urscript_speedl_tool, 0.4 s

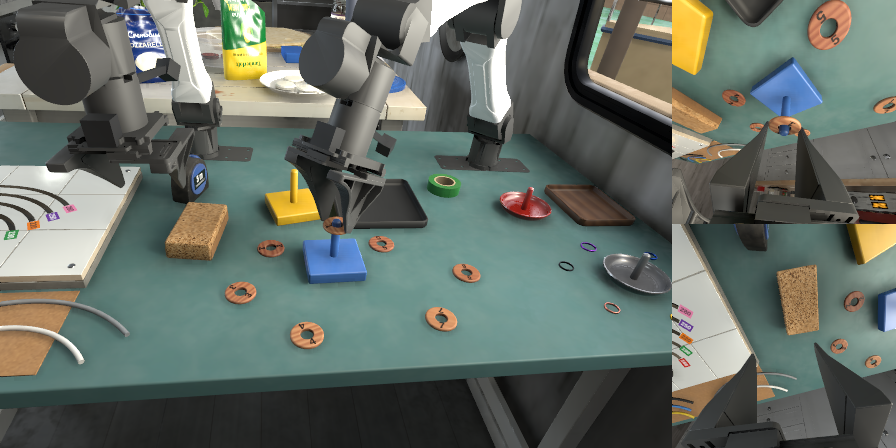R -217 273 492, 5 100 1, 100 -5 3, 75. L 26 313 487, -27 90 -35, 77 -2 -64, 39. Camera 391, 4 55 83, 100 -7 0

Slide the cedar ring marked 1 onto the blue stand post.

speedl(in_tool([0.000, 0.000, 0.000, 0.00, 0.00, 0.00]), a=5) # right
rq_move(0) # right
speedl(in_tool([0.004, 0.000, 0.011, 0.00, 0.00, 0.00]), a=5) # left
rq_move(157) # left
